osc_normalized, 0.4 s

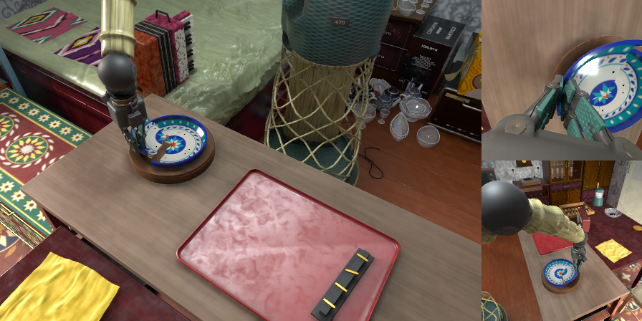R 716 -536 107, -1 -1 -100, -76 65 0, 9. Camera 1400 -120 829, -67 -12 -73, -18 98 1

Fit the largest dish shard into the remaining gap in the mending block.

[0.009, 0.007, -0.119, 0.000, 0.000, 0.000, 0.99]
